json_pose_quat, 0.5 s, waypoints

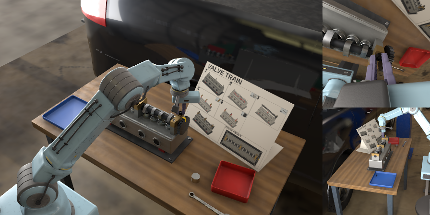R 620 -161 191, 0 -1 -100, 58 -82 1, 12. Base. Camera -224 -666 1030, 63 44 -64, 57 -82 0
{"arm": {"position": [0.620, -0.161, 0.191], "rotation": [0.004, 0.953, 0.302, -0.001], "gripper": 0.012}, "base": [0.000, 0.000, 0.000]}

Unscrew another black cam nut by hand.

{"arm": {"position": [0.617, -0.167, 0.193], "rotation": [0.004, 0.682, 0.731, -0.004], "gripper": 0.000}}
